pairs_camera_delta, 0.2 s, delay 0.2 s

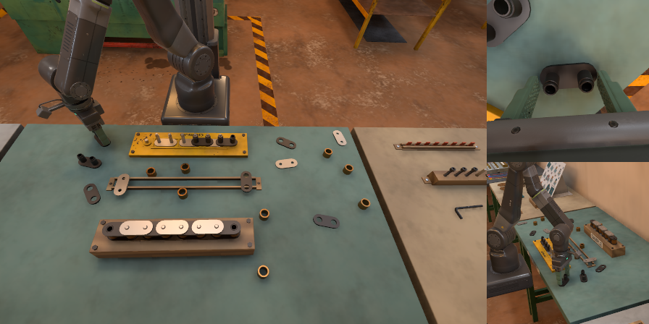R -472 -89 788, -5 60 80, -71 -58 39, 69. Base. Camera 626, 5 -60 -80

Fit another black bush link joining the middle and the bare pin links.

position x=+0 y=+0 z=-1 rotation rx=+0.0 ry=+0.1 rz=-0.1 grip=-22 | base forward=+0 left=+0 turn_left=+0.0
